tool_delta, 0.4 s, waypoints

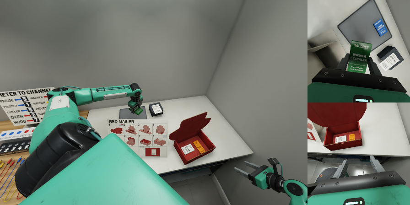R 490 677 208, -28 71 65, 92 0 39, 70. L -141 635 609, -9 99 11, 57 -4 82, 57. Base. Head 40 42. Camera 860, 0 68 74, 100 0 0

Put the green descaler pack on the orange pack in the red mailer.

R500500500 L430440385492502525487 B500500500
